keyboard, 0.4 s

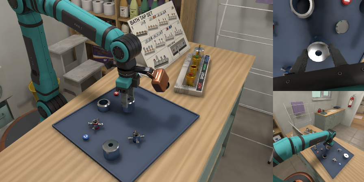R -41 584 768, -1 100 0, 35 0 94, 53. Base. Camera 652, -1 58 82, 100 1 0

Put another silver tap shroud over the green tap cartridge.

> d84 r26 w61 x10
